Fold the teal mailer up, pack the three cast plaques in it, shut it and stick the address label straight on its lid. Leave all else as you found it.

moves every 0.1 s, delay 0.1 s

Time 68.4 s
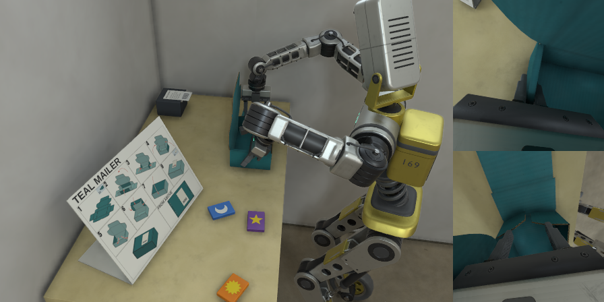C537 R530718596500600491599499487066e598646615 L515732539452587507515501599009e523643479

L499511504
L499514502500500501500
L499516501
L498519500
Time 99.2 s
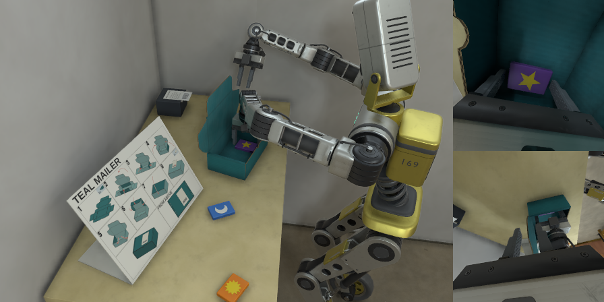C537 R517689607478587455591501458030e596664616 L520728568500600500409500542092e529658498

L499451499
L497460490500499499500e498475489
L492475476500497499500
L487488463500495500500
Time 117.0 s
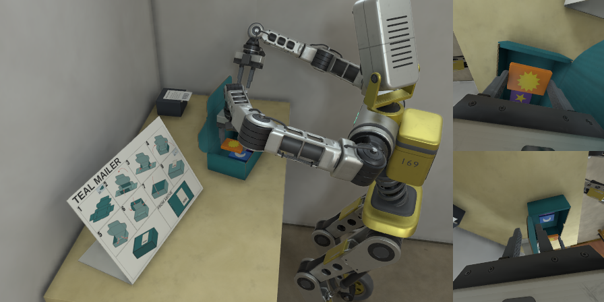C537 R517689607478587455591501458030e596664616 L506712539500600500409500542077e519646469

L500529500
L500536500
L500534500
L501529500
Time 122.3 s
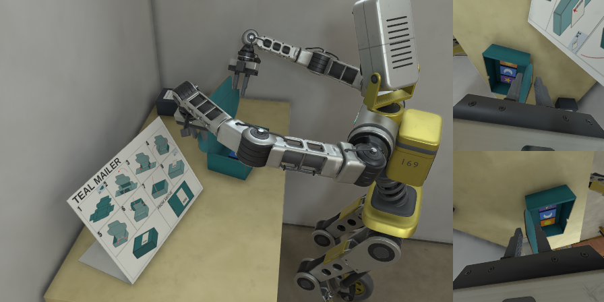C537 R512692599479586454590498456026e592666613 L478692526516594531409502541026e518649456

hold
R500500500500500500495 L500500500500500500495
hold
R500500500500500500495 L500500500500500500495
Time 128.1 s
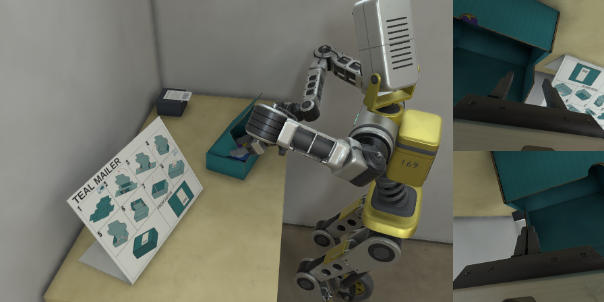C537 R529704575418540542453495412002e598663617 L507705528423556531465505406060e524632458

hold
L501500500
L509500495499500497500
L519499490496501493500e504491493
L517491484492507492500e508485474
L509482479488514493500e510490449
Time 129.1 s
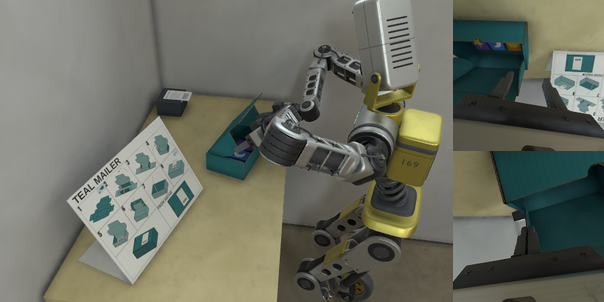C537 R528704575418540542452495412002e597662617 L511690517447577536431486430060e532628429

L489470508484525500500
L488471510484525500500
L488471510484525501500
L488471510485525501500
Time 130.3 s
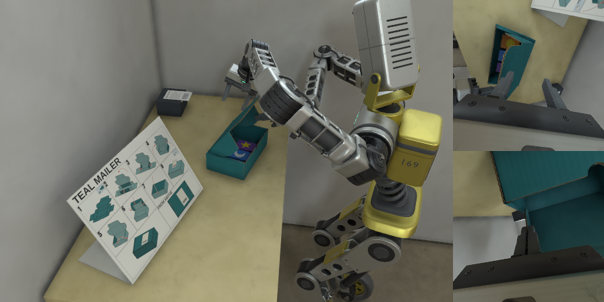C537 R529704575418540542453495412002e597663617 L508671546469594515413466536060e533619465

L514517505495505498500
L516519496496501494500
L515523494497500492500
L512526495497500492500
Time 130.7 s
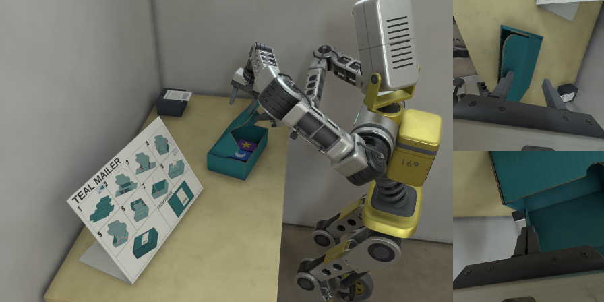C537 R529705575418539542453495412002e597663617 L514679545478597510412475540060e531621468

L507528497499500497500
L503528498501500502500
L500520499
L500510500501500501500
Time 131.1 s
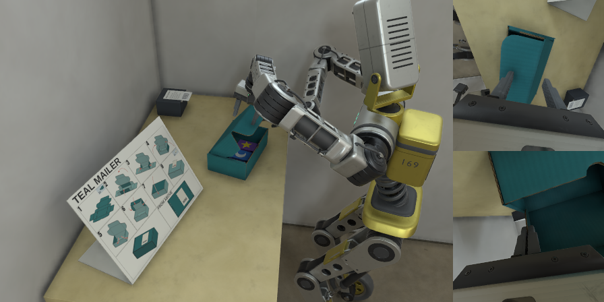C537 R529705575418539542453495412002e597663617 L515688545477597511412475540060e529624468

L500504499
hold
R500501501499500498538
hold
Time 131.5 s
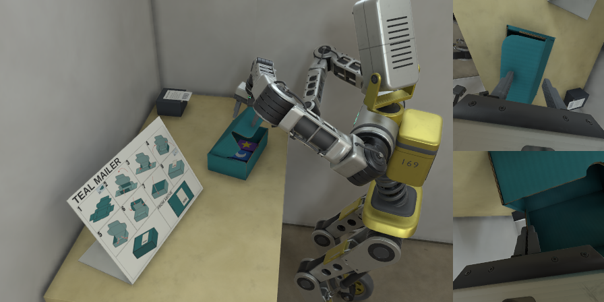C537 R529705576418540542453495412037e598663618 L516688545477597511412475541060e529624468

hold
hold
hold
hold
hold
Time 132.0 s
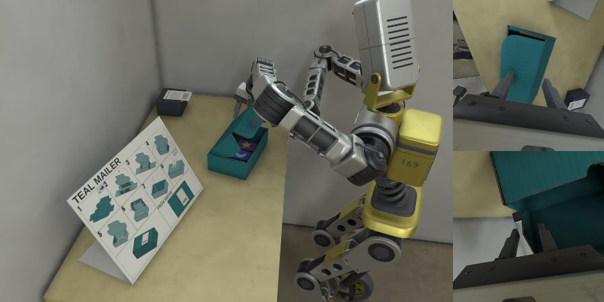C537 R529705576419541541453495412040e598663618 L516688545477597511412475541060e529624468

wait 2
R509500496499500497500
R520499493497500493500
R523497502497498490500 L498501500500499501500
R520497515498495487500
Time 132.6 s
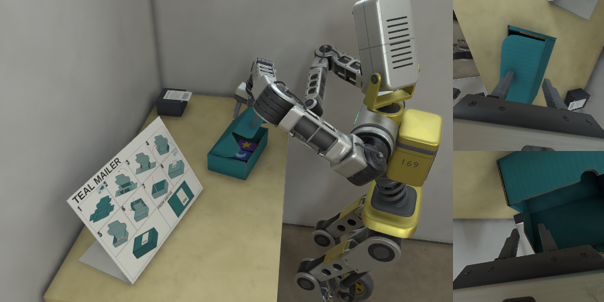C537 R534705574422548540453496412040e601661620 L516688545477597511412475540060e529624468

R513497523498493486500
R503497526498493486500e540485517
R485500526497495486500e522485507 L500505499501500503500
R468503524495497486500 L503509498502500505500
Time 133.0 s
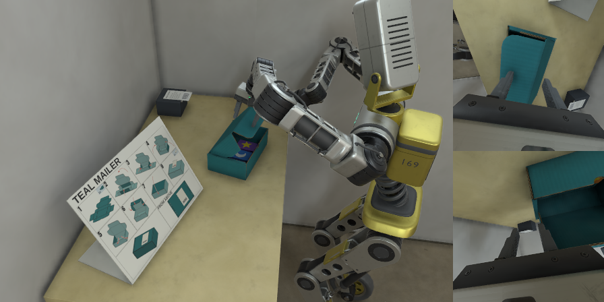C537 R538703584430564531461502408040e616655626 L516688545476597511412474540060e529624468

R460505523495499485500 L504511497503499506500
R458505523495499485500 L504510497504499507500e504492496
R458505522496499486500 L504511497504500507500
R459506521496499486500 L505511496503500507500
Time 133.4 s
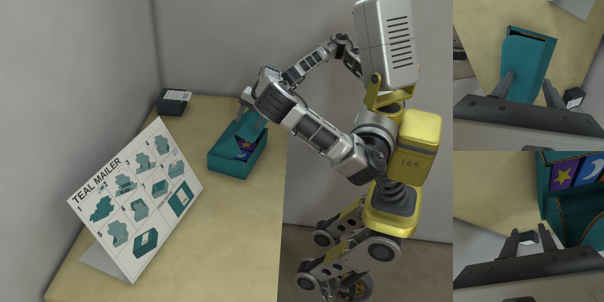C537 R518705596447582523464503407040e607653622 L519693544467593515415463539060e531621466

R461507513495499486500 L504511497503500507500
R464508501495500487500 L504511497503500508500
R468510483495502488500 L504511497504500508500
R472511468495504489500 L504511497504500507500
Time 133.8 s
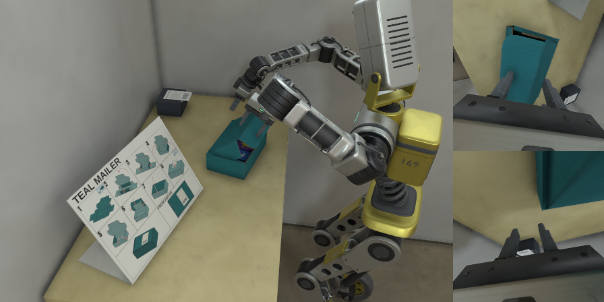C537 R504708598462591517464502407040e590654611 L521697542458589519419454537060e532620467

R475512461495504490500 L503507498502500504500
R478513461495504492500
R483514464496503495500 L499501500500500501500
R489515467498502497500
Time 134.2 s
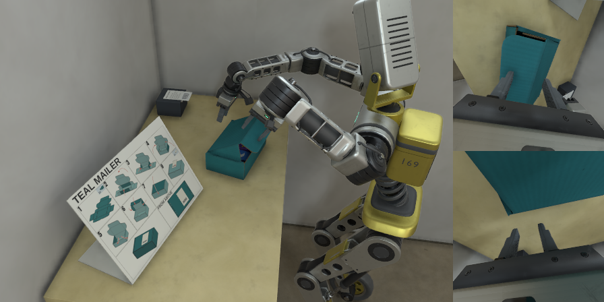C537 R493714580477597510459500409040e575658592 L522699542453586521422449536060e532619468

R494515470
R496515473
R500511480
R505506489
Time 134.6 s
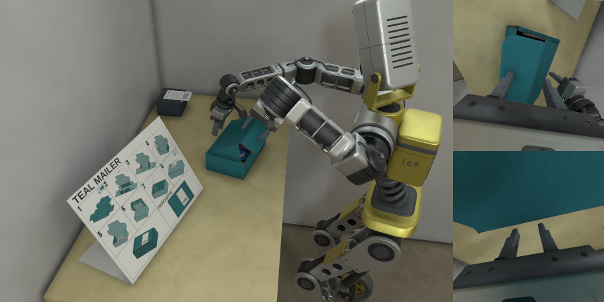C537 R491719569478597510458500409040e572661585 L522699542453586521422449536060e533619468

R505502496
R503501498
hold
L499500501
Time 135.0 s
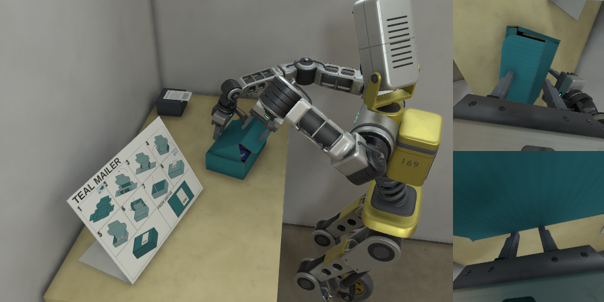C537 R492720567478597510458500409040e572661586 L522699542454586521422449536060e532619468

hold
L495500503502500505500
L490500505505500510500
L486502507505500510500e504497508
L485505507504500508500
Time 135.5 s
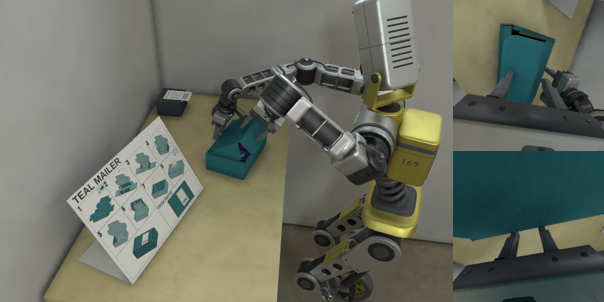C537 R492720567477597511458500409040e572661586 L519700543446580525427440533060e534618470

L487507506501500503500
L490510505499500497500
L494514503496500491500
L497517501495500487500
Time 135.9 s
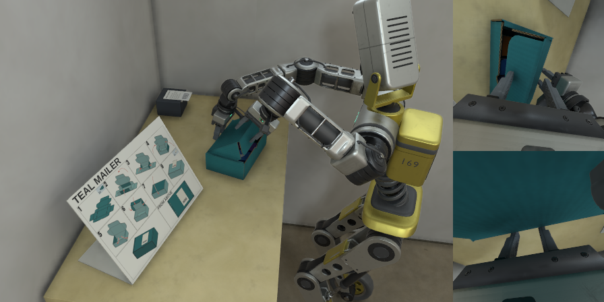C537 R492720567478597510458500409040e572661586 L515705545451584522423446535060e532621471

L499516501494500486500
L500514500493500486500
L502513500494500486500
L503513499495500487500
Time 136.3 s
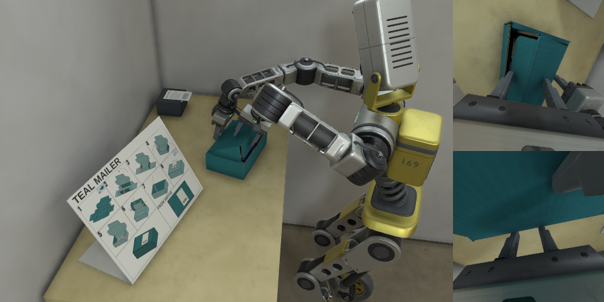C537 R492720567478597510458500409040e572661586 L516709545468594514415465539061e528628471

L506513498495500489500
L508514497496500492500
L507511497498500495500
hold
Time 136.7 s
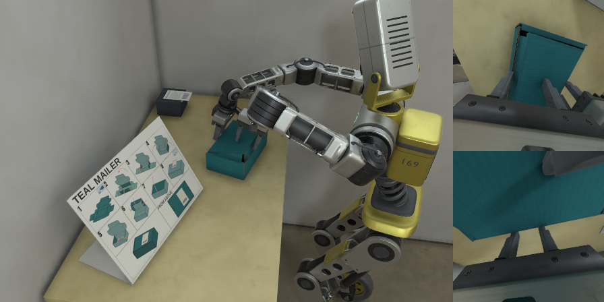C537 R493720567478597510458500409040e572661586 L518714543478597510412476540060e526631472

hold
R500500501
R500499501500500500495 L501501500500500499519
R498489505
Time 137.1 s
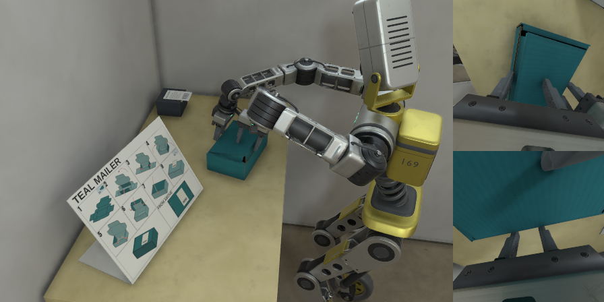C537 R493720567478597510458500409035e572661587 L519714543479597510411477540066e526632472

R495476511500500500495 L501501500499500499500
R500469521500499500500 L500501500499500499500
R509468530500497499496 L500501500500500499500
R518474535500490498500 L501503500500500498500
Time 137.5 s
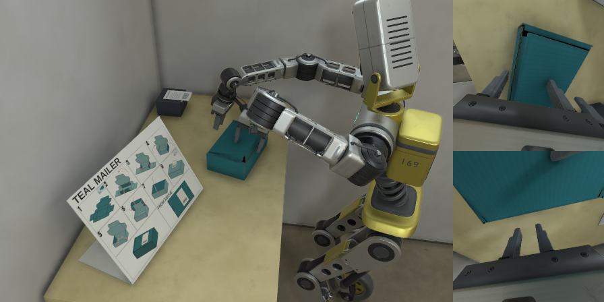C537 R494706577478597509462500408026e575656591 L519714543481598509411479540079e525632472

R523483535500481497500 L501506500499500497500
R527490535500475496500 L501509500498500496500
R529493534500472495500 L501511500498500496500
R530494532500470495500 L501512500
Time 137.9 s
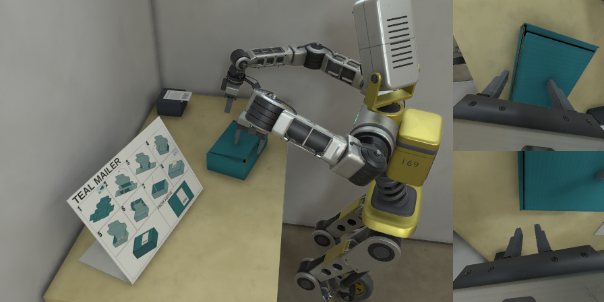C537 R507702592482598502500502400026e585653605 L519718543485599507410484540079e524635473

R529495531500470495500 L501511500499500498500
R528497527501470495500 L500508500499501498500
R526500521501470495500 L501506500
R522503516502470495500 L501498500
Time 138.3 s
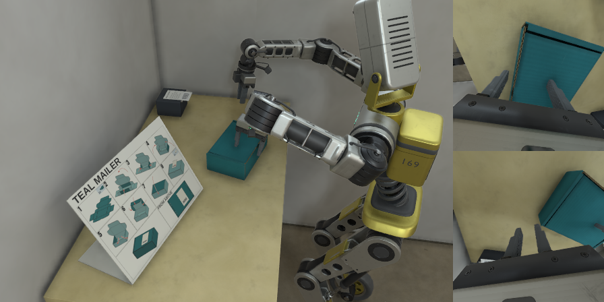C537 R518700602489599497539501408026e595654614 L519719543486599507410484541079e524636473

R520504512502470496500 L500488500
R520505508503470496500e511498508 L494480499e503492496
R520505505503470496500 L486478499e503492495
R518506504504471496500 L476479499
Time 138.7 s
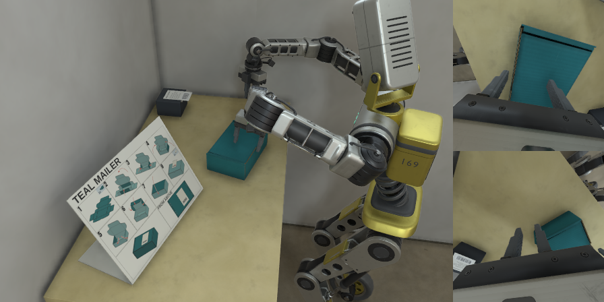C537 R527703606496600497576501435026e600654618 L517712543487599506410486541079e525633471

R517507505503472496500 L468482500500500500500
R512505503502480498500 L465483499500500501500
R505502501501492499500 L466484499
L477489499
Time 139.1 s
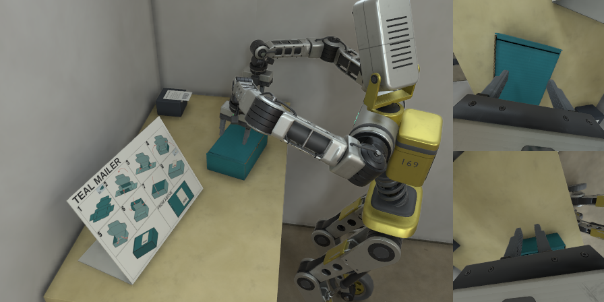C537 R532705607500600500591500459026e603655620 L502704542487599506410485541079e524634470

L490496500501500501500
L497499500
hold
hold
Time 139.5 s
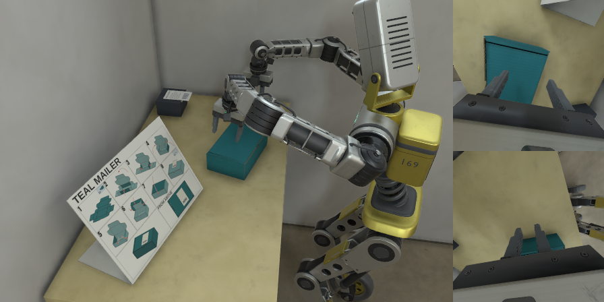C537 R532705607500600500591500459026e602655620 L499703542486599507410484541079e524634470

L487489488498500497500
L474478477497500495500
L470475472497500494500
L470475472497501494500
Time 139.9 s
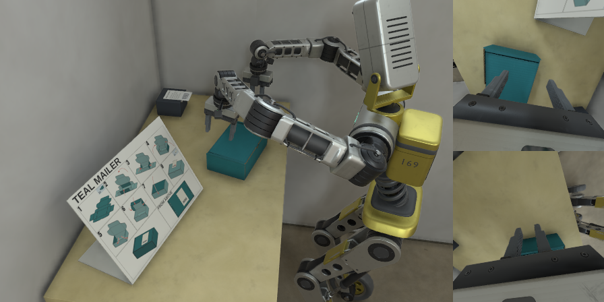C537 R531705607500600500591500459026e602655620 L490695534492600503409491541079e523635466

L470475473497501494500
L472477475497500494500
L483486485
hold
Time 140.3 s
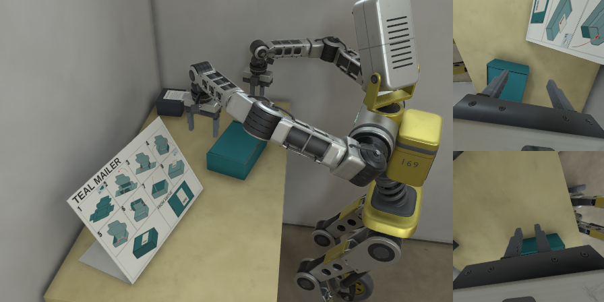C537 R531705607500600500591500459026e602655620 L479686524500600500409500542079e523636467

L500500500500500500500
hold
B501500500
B510500500
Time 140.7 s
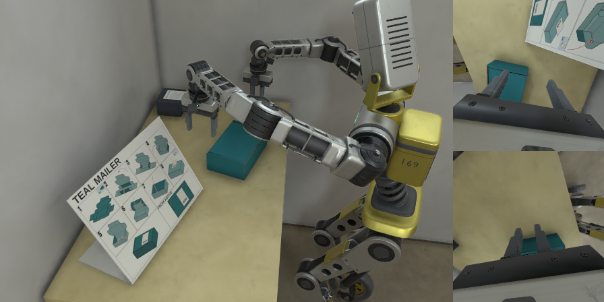C537 R531704607500600500591500459026e602655620 L479686524500600500409500542079e523636467

B524500500
B535500500
B535500500
B525500500
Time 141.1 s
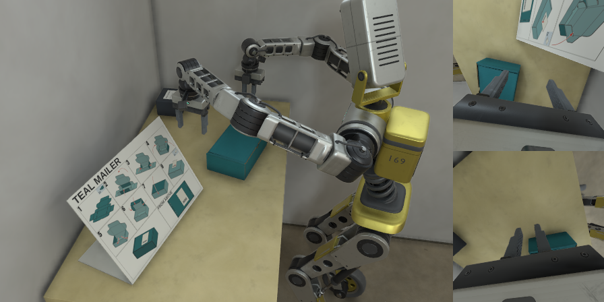C537 R520705613500600500591500458026e591655625 L467686530500600500409500542079e511636472

hold
hold
hold
hold
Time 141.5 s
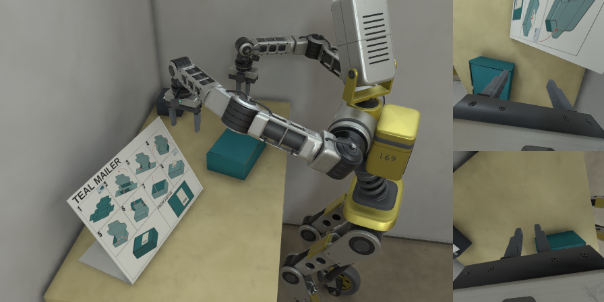C537 R518704614500600500591500459026e589655627 L466686531500600500409500542079e509636474

hold
hold
hold
hold
R498501498499500501500
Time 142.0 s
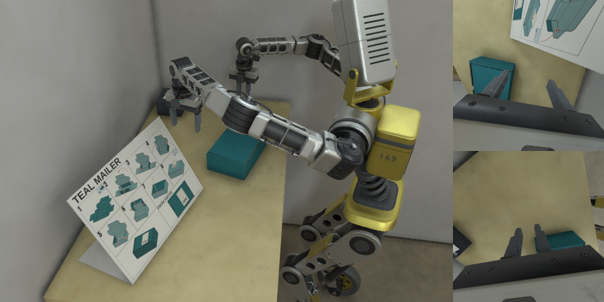C537 R518705614500600500591500459026e589655627 L466686531500600500409500542079e509636474

R495502494497501502500
R491504489494502504500
R486506483492503506500e498503499
R483506479489504508500e499503500
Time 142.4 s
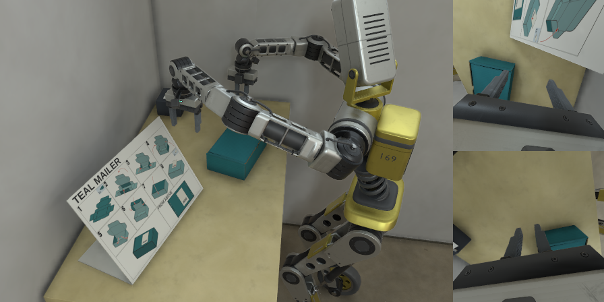C537 R513707608493599490589502455026e588656626 L466686531500600500409500542079e509636474

R479505474486506510500e498505500
R476504471484507511500e498508500
R473502467481509512500e498509500
R470497466479511512500e500509500
